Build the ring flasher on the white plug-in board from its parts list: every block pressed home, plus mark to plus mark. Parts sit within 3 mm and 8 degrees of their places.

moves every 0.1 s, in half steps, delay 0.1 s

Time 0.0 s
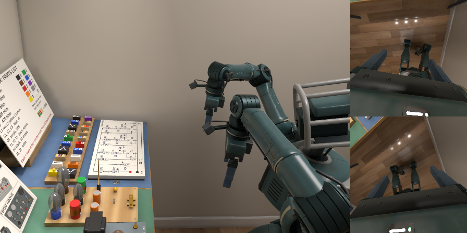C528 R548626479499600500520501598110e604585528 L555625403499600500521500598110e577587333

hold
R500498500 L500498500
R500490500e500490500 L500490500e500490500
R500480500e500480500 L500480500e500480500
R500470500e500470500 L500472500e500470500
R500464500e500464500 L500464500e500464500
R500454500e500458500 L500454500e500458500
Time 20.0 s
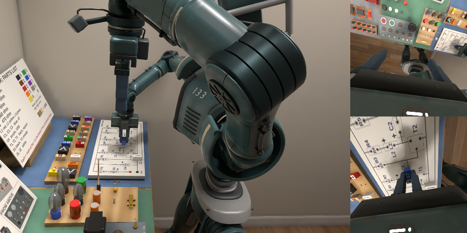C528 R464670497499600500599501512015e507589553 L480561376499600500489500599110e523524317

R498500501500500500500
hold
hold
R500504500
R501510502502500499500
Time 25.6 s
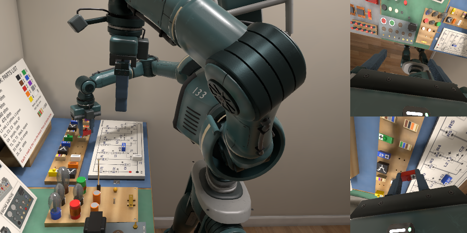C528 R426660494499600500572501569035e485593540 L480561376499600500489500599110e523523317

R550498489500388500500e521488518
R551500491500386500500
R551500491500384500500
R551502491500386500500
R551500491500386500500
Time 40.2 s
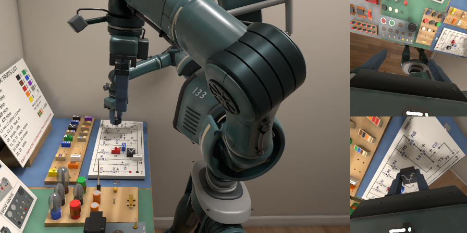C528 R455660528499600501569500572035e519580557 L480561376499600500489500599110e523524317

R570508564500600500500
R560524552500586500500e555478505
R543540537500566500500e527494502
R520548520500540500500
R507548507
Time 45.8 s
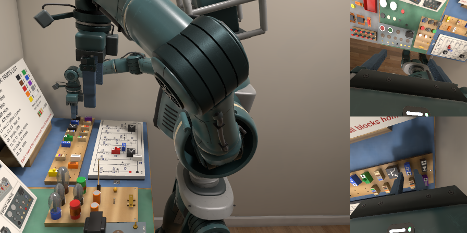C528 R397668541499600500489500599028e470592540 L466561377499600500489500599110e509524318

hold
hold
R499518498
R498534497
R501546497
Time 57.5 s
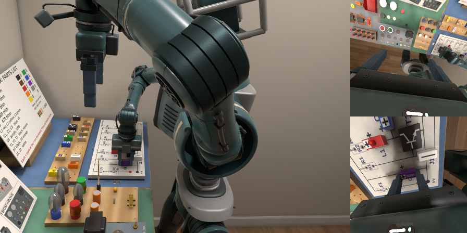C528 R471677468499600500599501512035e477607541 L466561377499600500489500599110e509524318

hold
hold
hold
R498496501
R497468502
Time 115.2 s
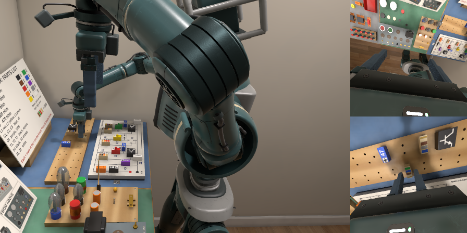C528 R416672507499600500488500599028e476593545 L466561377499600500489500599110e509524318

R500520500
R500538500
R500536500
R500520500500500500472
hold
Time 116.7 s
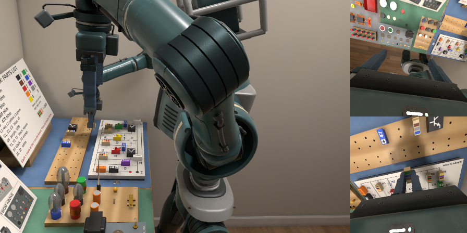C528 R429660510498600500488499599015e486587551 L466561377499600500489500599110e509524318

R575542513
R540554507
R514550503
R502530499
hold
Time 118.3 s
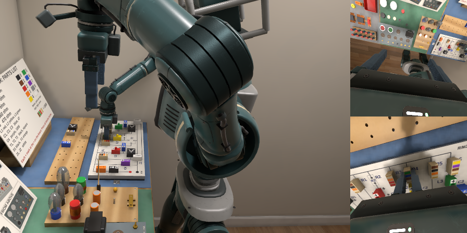C528 R442677512498600501488499599015e494587554 L466561376499600500489500599110e508524318

R502494499
hold
hold
hold
R502494499499500498510
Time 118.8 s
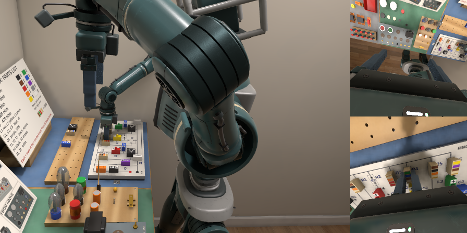C528 R442677512498600500488500599015e495587555 L466561377499600500489500599110e509524318

hold
hold
hold
R498494501
R494464502
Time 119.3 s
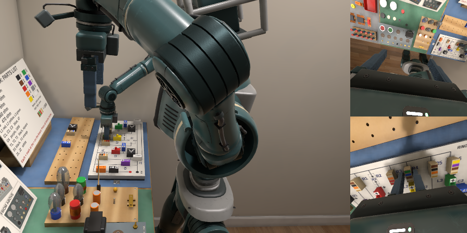C528 R443675512499600500488500599025e495587555 L466561377499600500489500599110e509524318

R481436503500500500503
R436442508
R390464514
R365486516502500499500
R360498516e406522451
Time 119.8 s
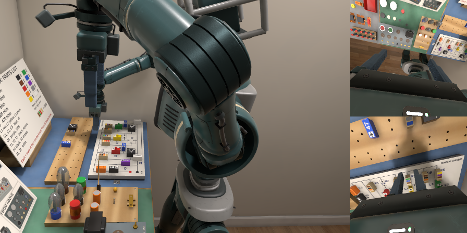C528 R427664514499600500488500599028e490587553 L466561377499600500489500599110e509524318

R374510515e413520446
R394520513501500502500e425520446
R432536508
R467544504
R492532503
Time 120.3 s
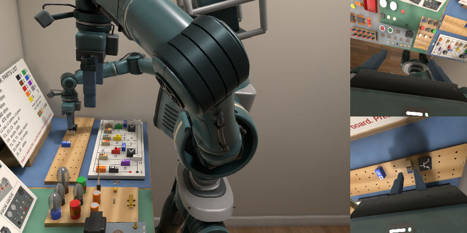C528 R401669517500600500488500599028e470592540 L466561377499600500489500599110e509524318

R499514503
hold
hold
R500520500
R500538500
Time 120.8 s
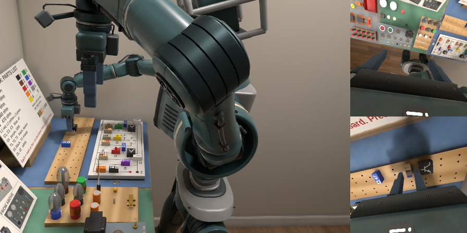C528 R400672517499600500488500599028e469594539 L466561377499600500489500599110e509524318

R500536500
R500518500500500500472
R500506500
hold
hold
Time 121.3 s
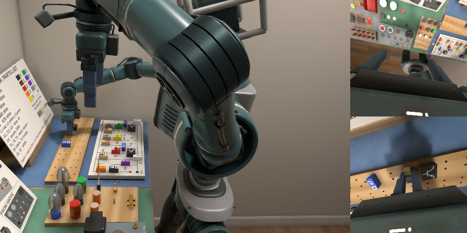C528 R400678517499600500488500599015e468597537 L466561377499600500489500599110e509524318

R500496500
R500466500
R503434498
R521416484
R546420468
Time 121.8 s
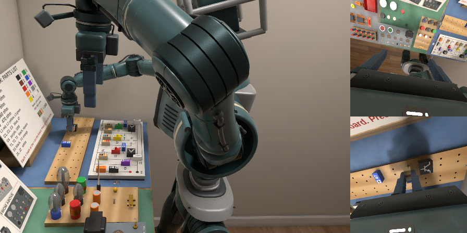C528 R401669517499600500488500599015e469594539 L466561377499600500489500599110e508524318

R576446449
R600476433e542480532
R611496424e539486527
R611500424e532492520
R612504423
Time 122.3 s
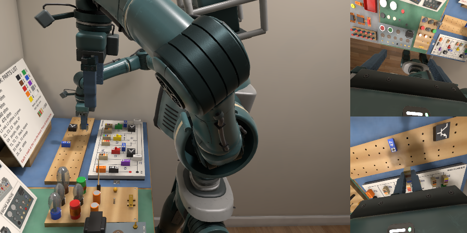C528 R423660502498600501488499599015e479588547 L466561377499600500489500599110e508524318

R608508428
R586526442
R563544457
R534552476
R511546491
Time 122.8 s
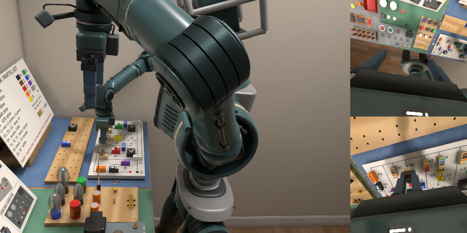C528 R445666487499600501488499599015e482590549 L466561377499600500489500599110e509524318

R502530499
R500512500
hold
hold
R500510500
R500522500
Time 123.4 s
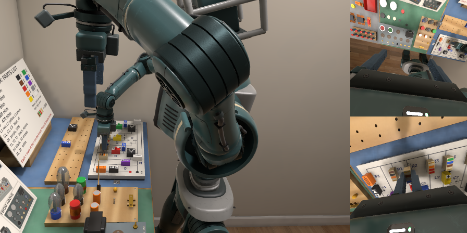C528 R446671486499600500488500599015e481593548 L466561377499600500489500599110e509524318

R500534500
R500538500
R500536500
R500534500
R500516500
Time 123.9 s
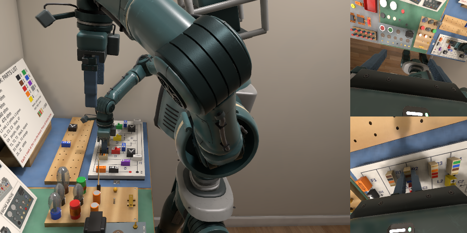C528 R445677486499600501488499599015e481595547 L466561377499600500489500599110e508524318

R500498500
R500494500
hold
hold
hold
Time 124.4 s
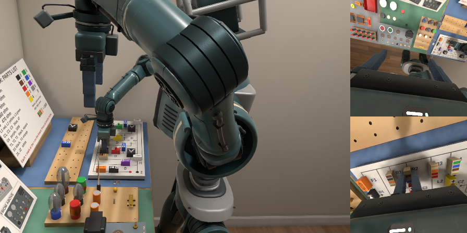C528 R445677486499600500488500599015e481595547 L466561377499600500489500599110e509524318

R500494500500500500510
hold
hold
hold
hold
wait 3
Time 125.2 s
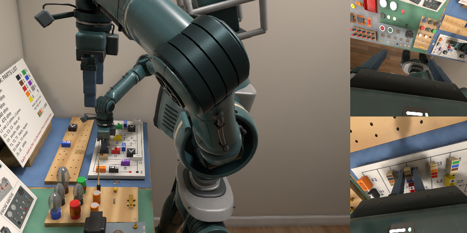C528 R445676486499600500488500599025e481595547 L466561377499600500489500599110e509524318

R500496500
R496464500e500482504
R483434504500500500503e500468507
R437442512e482476495
R389466519e463496479
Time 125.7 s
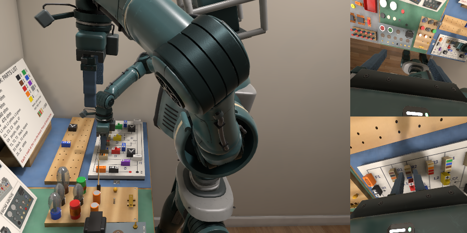C528 R443667487499600500488500599028e480590548 L466561377499600500489500599110e508524318

R362486522e446506464
R359498522
R374510522
R393520519
R432536513
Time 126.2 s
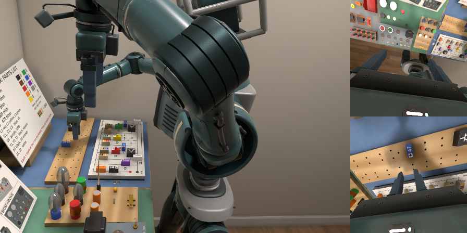C528 R410665492500600500488500599028e466593536 L466561377499600500489500599110e509524318

R467544507
R491534504
hold
hold
hold
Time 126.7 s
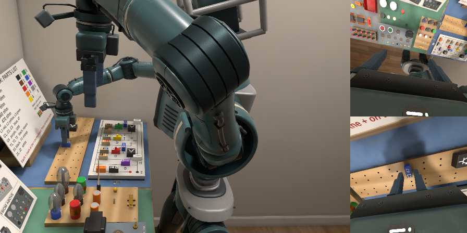C528 R403672494500600500488500599028e463596533 L466561377499600500489500599110e509524318

R499520498
R499538498
R502536499
R501520502500500500472
hold
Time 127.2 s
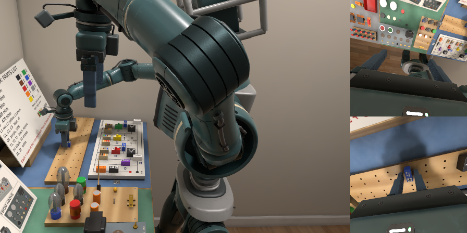C528 R403677493500600500488500599028e463599532 L466561377499600500489500599110e509524318

hold
hold
R500494500
R500468500
R503436501500502500500e506468517
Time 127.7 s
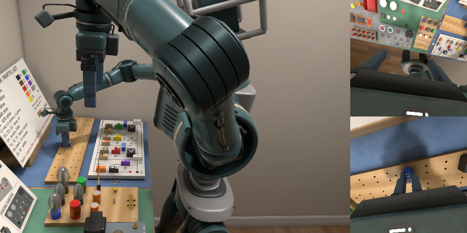C528 R403678493499600500488500599015e463599532 L466561377499600500489500599110e509524318

R521416510500516500500e519456533
R546418523500532500500
R578446540500556500500
R602476551499574498500
R613494558499584498500
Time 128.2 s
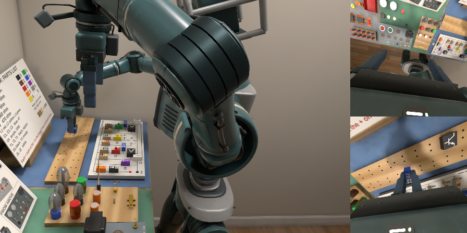C528 R412660498498600500511500599015e471590542 L466561377499600500489500599110e509524318

R616498558500588500500
R619502559500592500500
R618502557499592498500
R615502557499588498500
R610508553499584498500
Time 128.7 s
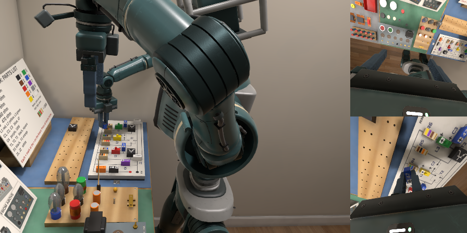C528 R441660513498600501578501563015e499583556 L466561377499600500489500599110e509524318

R586526542499570498500
R562542529500554500500
R531550515500530500500
R510546505
R501530502
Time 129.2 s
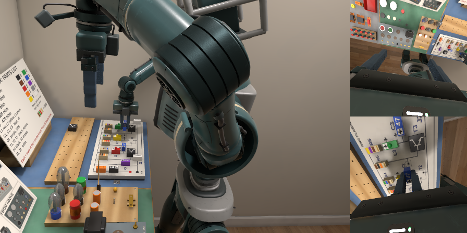C528 R461667523499600500599501512015e516575559 L466561377499600500489500599110e509524318

hold
hold
hold
R499504498
R499510498
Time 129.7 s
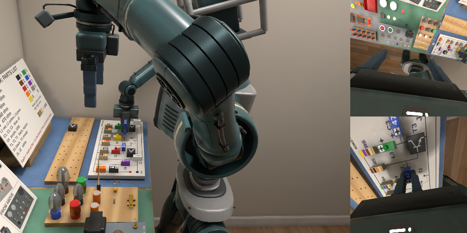C528 R462671523499600501599501512015e514576559 L466561377499600500489500599110e509524318

R500514500
R500516500
R500526500
R500534500
R500540500
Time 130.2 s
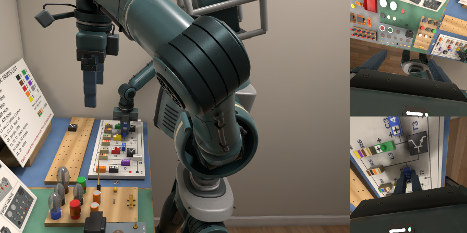C528 R461675523499600501599501512015e512577559 L466561377499600500489500599110e509524318

R500538500499498498500
R500520500
R500496500
R500492500
hold
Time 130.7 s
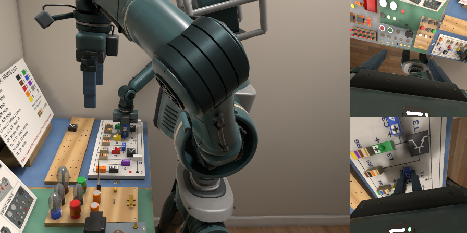C528 R461677523499600501599501512015e511578559 L465561377499600500489500599110e509524318

R500492500500500500500
hold
hold
R500492500500500500510
hold
hold
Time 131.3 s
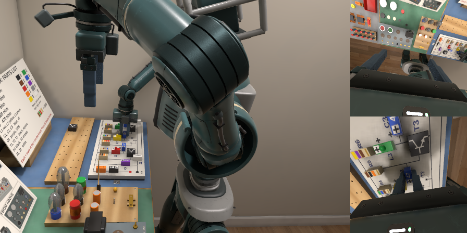C528 R461676523499600501599501512023e511578559 L466561377499600500489500599110e509524318

hold
R500496500
R500470500
R488442500500500500523
R449442506
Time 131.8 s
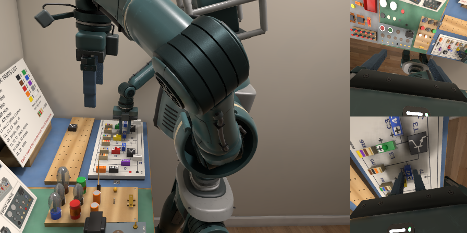C528 R461671523499600501599501512025e513577559 L466561377499600500489500599110e509524318

R407460510
R380482513
R371496514
R368500513e404536476
R370500512e403528467
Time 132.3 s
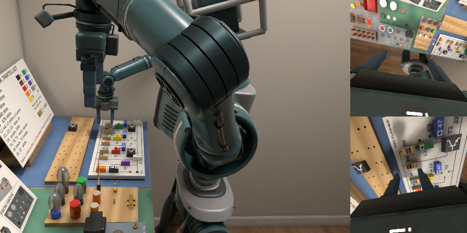C528 R435664526500600500599500512048e501583557 L466561377499600500489500599110e509524318

R369500515e399524458
R378508514
R392514513
R411524510
R445536507
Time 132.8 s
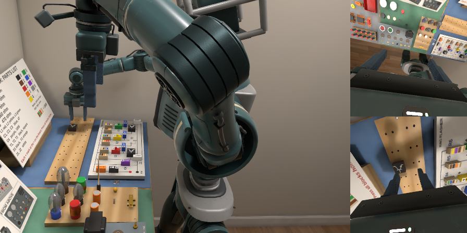C528 R404665529500600500599500512048e476590545 L466561377499600500489500599110e509524318

R476542503
R495530503
hold
hold
hold
R501520502
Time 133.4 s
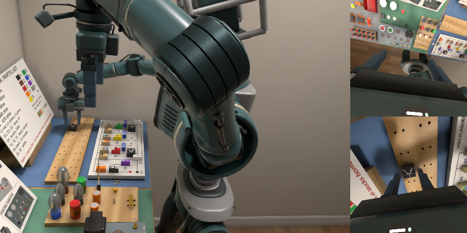C528 R399672529499600500599501512048e470594540 L466561377499600500489500599110e509524318

R501538502500502500500
R500536500
R499518498500500500460
R500506500500500500460
R501502502500500500460
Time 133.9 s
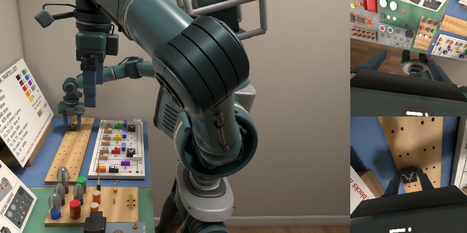C528 R399678529499600500599501511043e469597538 L466561377499600500489500599110e509524318

R500502500500500500464
R500496500
R500466500
R504430500
R532414494
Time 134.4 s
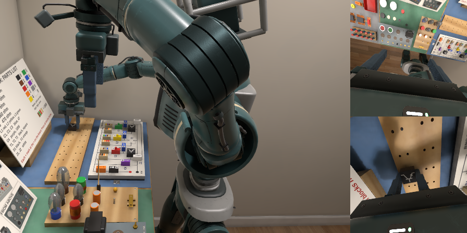C528 R399676529499600500599501511035e469596539 L466561377499600500489500599110e509524318

R565418487
R599450479
R623480473
R637498469
R639500468
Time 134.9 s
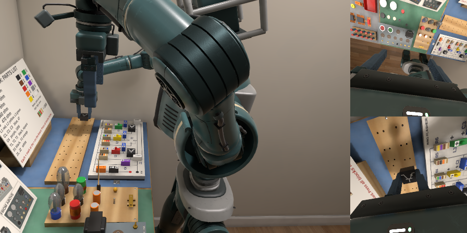C528 R417660525499600501599501511035e486587551 L466561377499600500489500599110e509524318

R639500468
R637500469
R637502469
R633508469e582466509
R611524473e563480505
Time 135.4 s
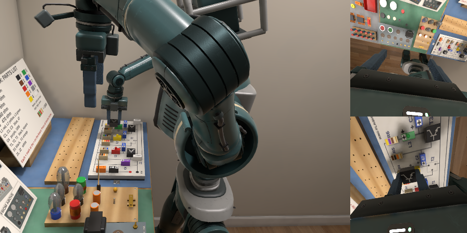C528 R453660518499600501599501512035e510578558 L466561377499600500489500599110e508524318

R582540480e531490499
R545550488
R517550496
R502532499
R500512500
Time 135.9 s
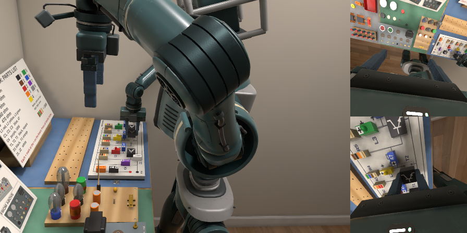C528 R471671513499600501599500512035e515576559 L466561377499600500489500599110e509524318

hold
hold
R498512501
R501524502
R501534502
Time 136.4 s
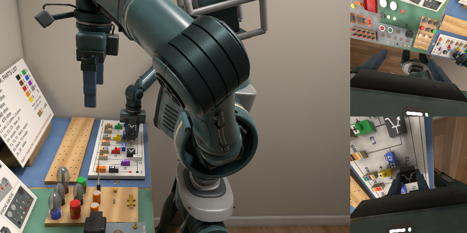C528 R471672513499600501599501512035e515577559 L466561377499600500489500599110e509524318

R500536500
R500538500
R500538500
R500516500
R500498500
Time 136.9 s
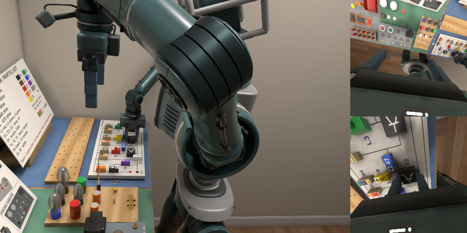C528 R471677513499600501599501512035e511578559 L466561376499600500489500599110e509524318

R500494500
hold
hold
hold
R500494500500500500510
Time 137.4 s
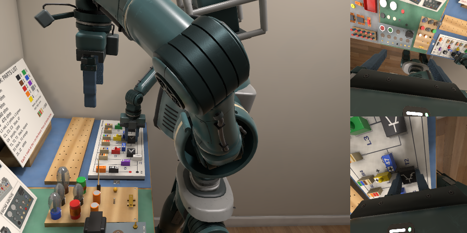C528 R471677513499600501599501512035e512578559 L466561377499600500489500599110e509524318

hold
hold
hold
R500496500
R500468500
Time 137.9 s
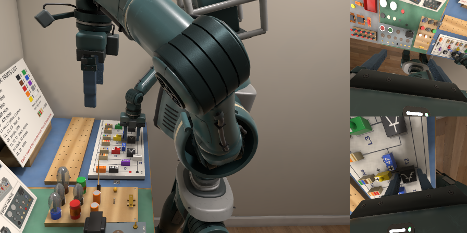C528 R471676513499600501599501512045e513578559 L466561377499600500489500599110e509524318

R494436499500500500540
R472416497500500500540
R446410494500500500540
R434420493499500498540
R434434493499500498540
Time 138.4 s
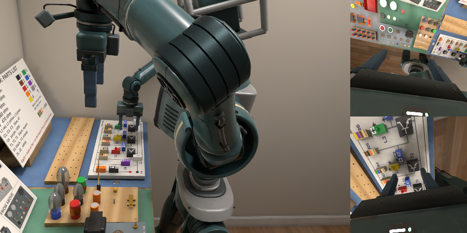C528 R465660513499600501599501512065e517575559 L466561377499600500489500599110e509524318

R445452492500498500536
R461466494
R479482497
hold
hold
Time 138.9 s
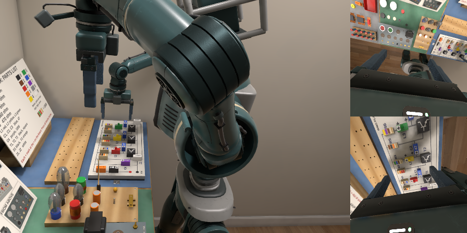C528 R453648511499600500599501512110e510578558 L466561377499600500489500599110e509524318

hold
hold
hold
hold
hold
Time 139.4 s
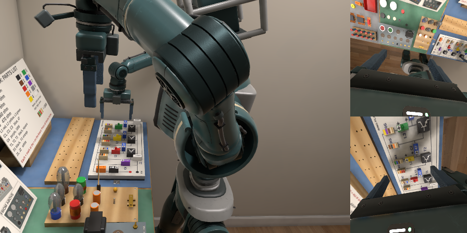C528 R453648511499600500599501512110e510578558 L466561377499600500489500599110e509524318

hold
hold
